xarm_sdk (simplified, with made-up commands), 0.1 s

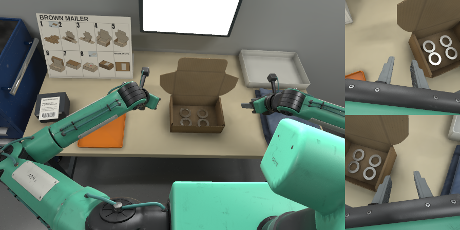R 592 -201 979, 54 28 -79, 46 -89 0, 45. L 597 205 981, 55 -30 -78, -48 -88 -1, 33. Base. Camera 36 192 1733, 54 -8 -84, -2 -100 8
right.set_servo_cartesian([592.3, -201.1, 979.2, -180.0, -37.4, 27.4])
right.set_gripper_position(345)
left.set_servo_cartesian([597.2, 204.7, 980.9, -179.6, -38.5, -29.1])
left.set_gripper_position(254)
base.move(0.0, 0.0, 0.0)

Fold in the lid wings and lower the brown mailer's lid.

right.set_servo_cartesian([627.2, -211.5, 976.0, -180.0, -39.6, 26.0])
left.set_servo_cartesian([630.3, 212.8, 977.1, -180.1, -40.9, -27.0])
left.set_gripper_position(315)
